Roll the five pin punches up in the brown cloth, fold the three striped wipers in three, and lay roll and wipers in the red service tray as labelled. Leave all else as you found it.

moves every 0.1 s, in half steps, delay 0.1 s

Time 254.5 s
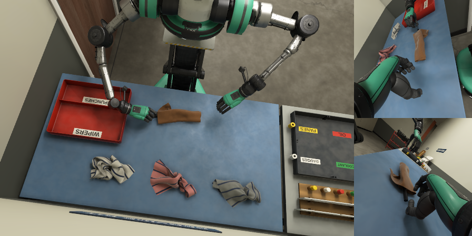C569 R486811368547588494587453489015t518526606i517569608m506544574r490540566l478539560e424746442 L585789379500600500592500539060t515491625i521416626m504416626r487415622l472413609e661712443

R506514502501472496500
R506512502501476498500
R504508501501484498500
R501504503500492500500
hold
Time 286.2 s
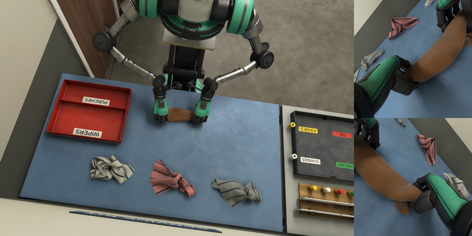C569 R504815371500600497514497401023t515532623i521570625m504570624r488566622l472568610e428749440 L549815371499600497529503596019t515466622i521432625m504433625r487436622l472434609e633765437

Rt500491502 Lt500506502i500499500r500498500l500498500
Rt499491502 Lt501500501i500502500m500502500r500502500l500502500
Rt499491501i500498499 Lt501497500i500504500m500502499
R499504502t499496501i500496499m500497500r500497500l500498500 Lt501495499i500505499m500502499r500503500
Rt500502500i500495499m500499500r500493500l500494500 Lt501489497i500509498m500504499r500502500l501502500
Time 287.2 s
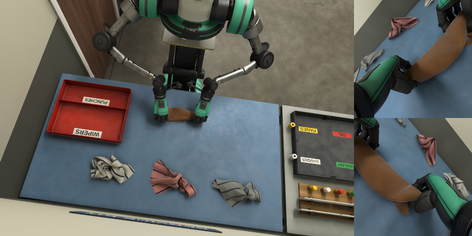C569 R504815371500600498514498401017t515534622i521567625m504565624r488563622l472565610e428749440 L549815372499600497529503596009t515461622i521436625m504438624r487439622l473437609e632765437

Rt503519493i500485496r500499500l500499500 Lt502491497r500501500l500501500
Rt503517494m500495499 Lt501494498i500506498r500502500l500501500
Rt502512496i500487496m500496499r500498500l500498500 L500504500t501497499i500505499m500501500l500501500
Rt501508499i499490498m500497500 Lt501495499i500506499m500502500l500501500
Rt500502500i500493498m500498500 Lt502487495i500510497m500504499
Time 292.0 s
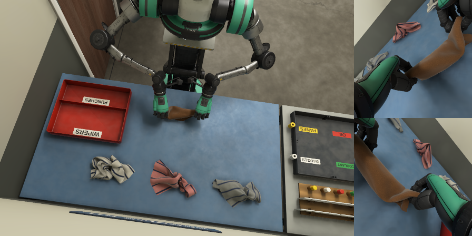C569 R503804371500600498514498401000t516542623i521558625m504557625r488553622l472554610e426746439 L549806372499600498529503596000t516455622i521438625m504443625r487446622l472444609e633763435

Rt502522489i499483493m500493497l500499500
R501496498t503523489r500499500 L500496500
R498494493500498500500t503524488i498483493m501492497 L499494497500498500500
R496490486498494499500t503525488 L494490494500494500500
R493486478498490499500i497482493r500499500 L490486492497492501500
R490482473496488499500 L487482489497490501500
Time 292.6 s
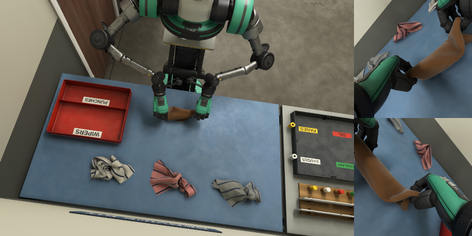C569 R503803368500600497518497402000t516543623i522558626m504557625r488552622l472553610e426745439 L548804370499600497525503597000t516455622i521438625m504443625r487446622l472444609e631765434

R492480470496488499500m500492496l500499500 L487480489496490501500
R490480469496488499500t503525487i499481492r500499500 L488482487496490499500
R490478469497488497500 L485482488497488501500
R490480469499486497500 L486482487497488501500
R490480469498486499500 L488480487496488501500
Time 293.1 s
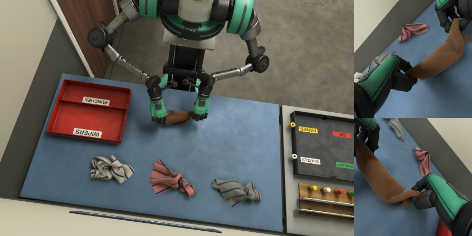C569 R500799360502600495529494404000t514543623i518558626m504556625r488550622l472552610e424741437 L545800367499600494516506599000t516455622i521438625m504443625r487446622l472444609e625768431

R492480470496486499500e496480488 L487480489496490501500
R492480470496488499500 L487482489497490501500
R490480469496488499500 L485482488498488499500
R490478469496486499500 L486480487496488499500
R490478469496486499500 L485482488496488501500
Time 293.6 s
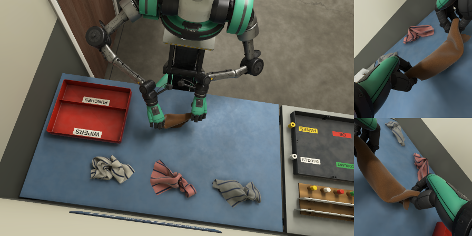C569 R498795352504600492539492408000t514543623i518558626m504556625r488550622l472552610e424737435 L542796364500600492506508599000t516455622i521438625m504443625r487446622l472444609e619770428

R490480469496488499500 L487482489497490501500
R490480469496488499500 L487482489497490501500
R490480469498486499500 L488480487496488501500
R490480469498486499500 L486482487496488501500
R492480470497488497500 L486482487497488501500
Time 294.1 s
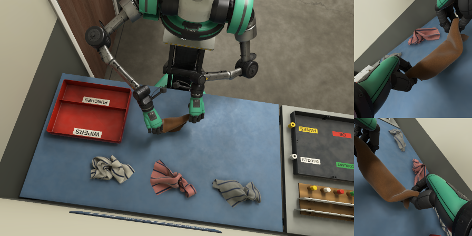C569 R496790344506599491550489414000t514543623i518558626m504556625r488550622l472552610e424734432 L538792360501599489496511599000t516455622i521438625m504443625r487446622l472444609e612771425

R492480470496488499500 L487482489497490501500
R491480471496488499500 L489480490496490499500
R491482476496488499500 L491484490496490499500
R493488483498492499500 L492488493
R497492490 L495492496499496502500
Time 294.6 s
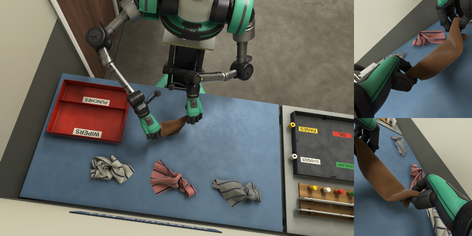C569 R494786336508599489559486420000t514543623i518558626m504556625r488550622l472552610e426732429 L535789357502599486487514598000t516455622i521438625m504443625r487446622l472444609e605771422

hold
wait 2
L501498503
hold
L501498503
R499496502
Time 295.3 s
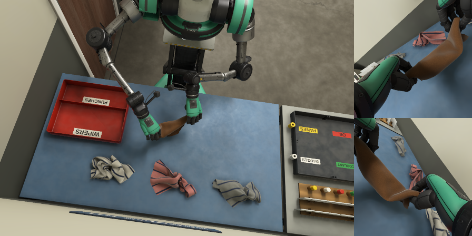C569 R493786335508599489559486420000t514543623i518558626m504556625r488550622l472552610e427732428 L535788356502599487486514598000t516455622i521438625m504443625r487446622l472444609e604771421

L501496503
L501496503
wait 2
B500499499
B500498496
R499498502 B500497493
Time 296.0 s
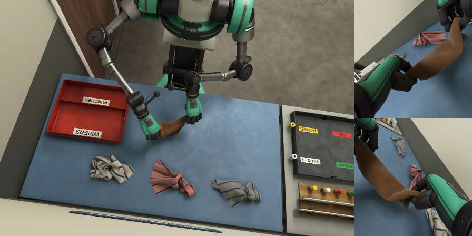C569 R493786336508599489559486420000t514543623i518558626m504556625r488550622l472552610e426732429 L534788356502599487486514598000t516455622i521438625m504443625r487446622l472444609e604771421

B500496491
B501495489
B501494486
B500493484
B500492483
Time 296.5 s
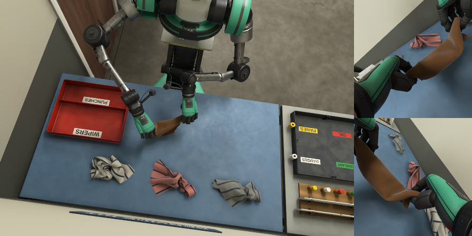C569 R485786337508599489556486418000t514543623i518558626m504556625r488550622l472552610e422732434 L527788357501599486490514599000t516455622i521438625m504443625r487446622l472444609e599771418

B500492483
B501492483
B501492483
B501492483
B500493484
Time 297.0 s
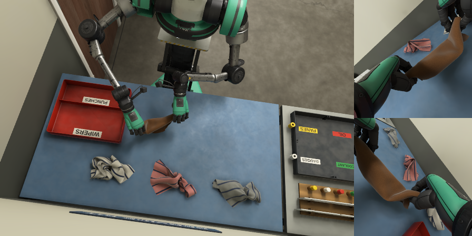C569 R474786341507599488551486415000t514543623i518558626m504556625r488550622l472552610e416732440 L517788358500599486496514599000t516455622i521438625m504443625r487446622l472444609e592771416

B500494486
B500495488
B500496491
B500497493
B500498496
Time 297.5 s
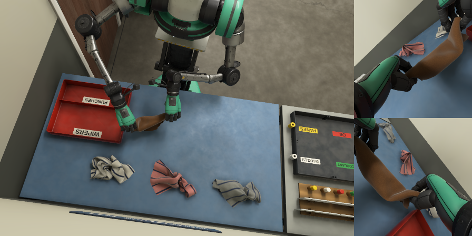C569 R465786344507599488547486413000t514543623i518558626m504556625r488550622l472552610e412732446 L508788359500599486501514599000t516455622i521438625m504443625r487446622l472444609e587771413

hold
B500499498
B500498496
B501497493
B501495490
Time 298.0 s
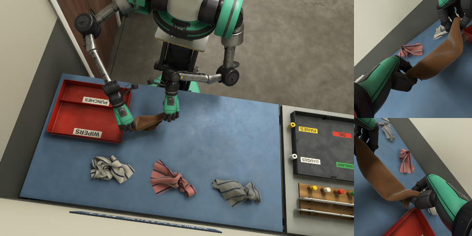C569 R462786345506599488546486412000t514543623i518558626m504556625r488550622l472552610e411732447 L506788360499599486502514599000t516455622i521438625m504443625r487446622l472444609e585771413

B500494487
B500493486
B500493485
B501493484
B500492482
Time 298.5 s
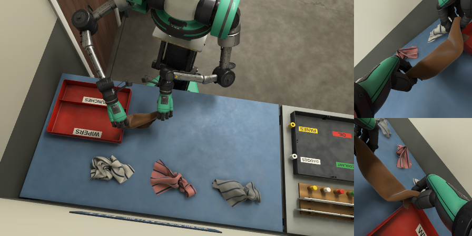C569 R452786350506599487541486410000t514543623i518558626m504556625r488550622l472552610e406732455 L497788362499599486507514599000t516455622i521438625m504443625r487446622l472444609e578771410

B501492482
B500492483
B501493484
B500493485
B500494486
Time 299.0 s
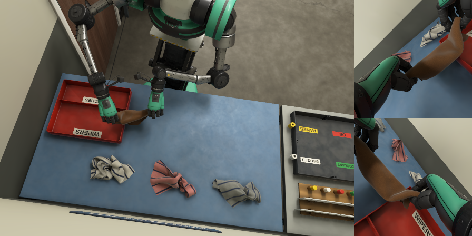C569 R441786355505599487536486408000t514543623i518558626m504556625r488550622l472552610e401732463 L486788364498599487513514598000t516455622i521438625m504443625r487446622l472444609e570771408

B500495488
B501496491
B501497494
Lm500507497 B500498497
B500499498
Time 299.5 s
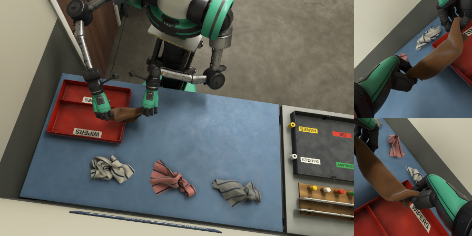C569 R435786359505599487532486406000t514543623i518558626m504556625r488550622l472552610e399732467 L480788366498599487516514598000t517455622i521438625m504443625r487446622l472444609e566771407

B500499498
B500498495
B500496492
B500495489
B500494488
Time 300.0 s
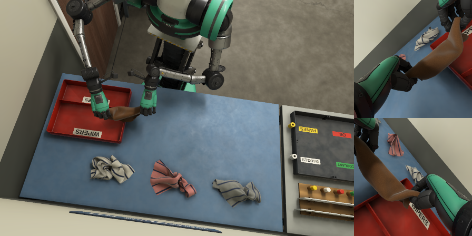C569 R433786360504599487531486406000t514543623i518558626m504556625r488550622l472552610e398732469 L479788367497599487518514597000t516455622i521438625m504443624r487446622l472444609e565771407

B500494486
B501493484
B501492483
B501492483
B500492483
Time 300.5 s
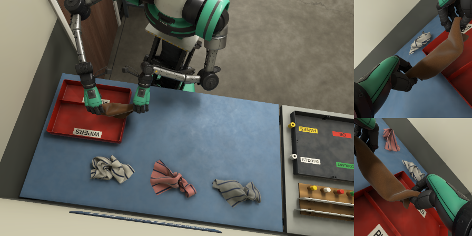C569 R423786366503599487526486404000t514543623i518558626m504556625r488550622l472552610e395732477 L470788370497599487523514596000t517455622i521438625m504443624r487446622l472444609e558771406

B500492483
B500493484
B501494485
B500494487
B500495489
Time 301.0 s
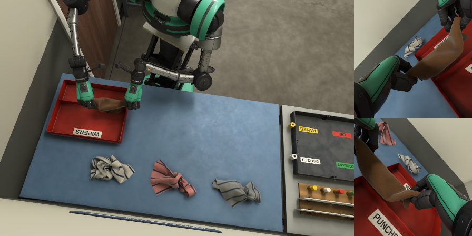C569 R413786374503599486520486403000t514543623i518558626m504556625r488550622l472552610e391732487 L459788375496599487529514595000t517455622i521438625m504443624r487446622l472444609e549771405

B500496491
B501497494
hold
B500500499
B500499497
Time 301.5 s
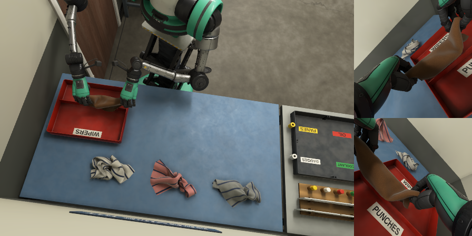C569 R409786377503599486518486403000t514543623i518558626m504556625r488550622l472552610e390732489 L455788377496599487531514594000t517455622i521438625m504443624r487446622l472444609e546771405

B500497494
B500496491
B500495488
B500494486
B501493485
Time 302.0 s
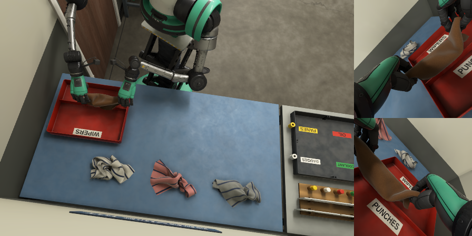C569 R405786380502599486515486402000t514543623i518558626m504556625r488550622l472552610e389732493 L451788379495599487533514593000t517455622i521438625m504443624r487446622l472444609e543771405

B501492484
B501492483
B500492483
B500493483
B500493484
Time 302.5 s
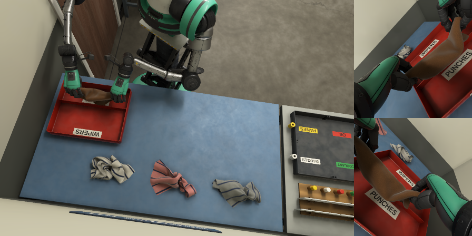C569 R396786388501599486510486401000t514543623i518558626m504556625r488550622l472552610e387732502 L442788385495599488539514591000t517455622i521438625m504443624r487446622l472444609e535771405

B500493485
B500494487
B501495489
B501496491
B500497494
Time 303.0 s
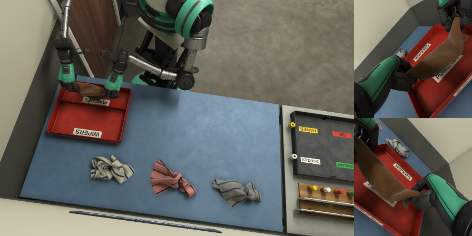C569 R388786396501599486504486401000t514543623i518558626m504556625r488550622l472552610e385732511 L434788390494599488544514589000t517455622i521438625m504444624r487446622l472444609e528771405

hold
hold
hold
hold
hold
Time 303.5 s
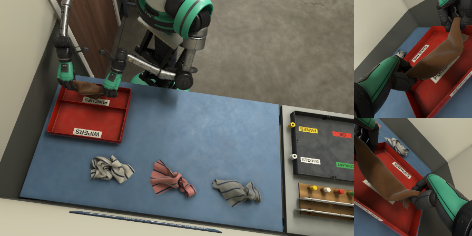C569 R387786397500599486504486401000t514543623i518558626m504556625r488550622l472552610e385732511 L433788391494599488544514589000t517455622i521438625m504444624r487446622l472444609e527771405

hold
hold
hold
R502500501 L502500501
R501506498 L501506498
R499514496 L499514496500498500500
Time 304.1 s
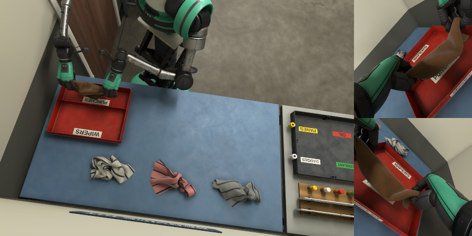C569 R387786397500599486504486401000t514543623i518558626m504556625r488550622l472552610e385732511 L433788391494599488544514589000t517455622i521438625m504444624r487446622l472444609e527771405

R500520494 L499520496
R500522494502498501500 L499522496500498500500
R500524494 L501524496500498500500
R499522496 L501524496502496501500
R501524496 L501526496
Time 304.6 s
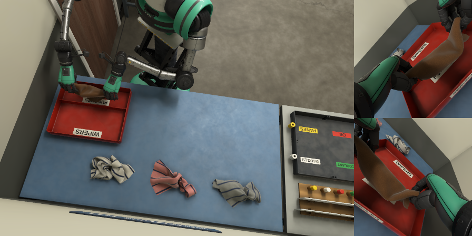C569 R387792396500599487505487401000t514543623i518558626m504556625r488550622l472552610e386734509 L433794390494599488543513589000t517455622i521438625m504444624r487446622l472444609e528772406

R501524498500500500500 L501524498500498500500
R500526500 L500526500500498500500
R500524500502500501500 L500526500
R500524500 L500526500503498499500
R503524499502500501500 L502524501503496499500
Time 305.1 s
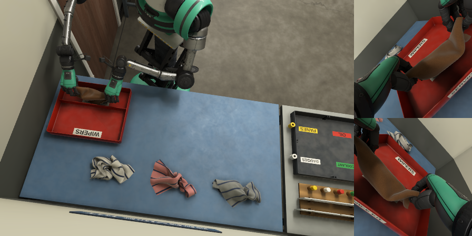C569 R387799395500599488505488401000t514543623i518558626m504556625r488550622l472552610e387737507 L433801389495599489541512590000t517455622i521438625m504444624r487446622l472444609e529773408

R500524500503500499500 L501524503
R501522503 L501524504
R500522506 L501524504
R501522509 L504522508
R500520511 L505520510e504502501
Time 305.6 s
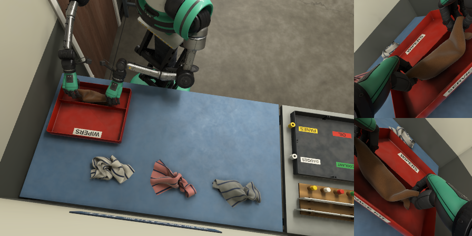C569 R387806395501599489505489401000t514543623i518558626m504556625r488550622l472552610e388740506 L433808390496599490539511591000t517455622i521438625m504444624r487446622l472444609e530774410

R500516511 L503516510e502500501
R501510509 L502510507
R501504504
R501502503502500501500 L499502502
L500500500
